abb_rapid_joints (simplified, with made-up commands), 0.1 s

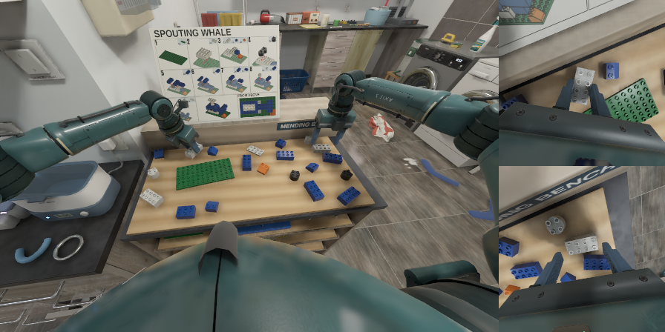R joints 86 49 -92 71 -91 85 -151, 553 -355 63, 0 0 -100, -12 -99 0, 74. L joints 80 32 -86 78 78 -69 12, 594 139 49, 26 -18 -95, -57 -82 0, 30. Torso joints 398. Base. Head -7 48. Camera 107 -10 464, 66 -9 -74, -13 -99 0
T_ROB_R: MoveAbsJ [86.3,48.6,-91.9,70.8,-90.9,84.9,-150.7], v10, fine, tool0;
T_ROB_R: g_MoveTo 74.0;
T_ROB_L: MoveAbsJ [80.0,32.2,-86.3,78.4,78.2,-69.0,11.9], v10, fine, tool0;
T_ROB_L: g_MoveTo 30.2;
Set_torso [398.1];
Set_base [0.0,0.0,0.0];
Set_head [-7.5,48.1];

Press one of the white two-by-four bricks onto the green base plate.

T_ROB_L: MoveAbsJ [81.0,32.5,-85.3,80.3,80.4,-70.6,6.4], v100, fine, tool0;
T_ROB_L: g_MoveTo 0.0;
Set_base [0.0,-0.2,0.0];
Set_head [-7.4,48.0];
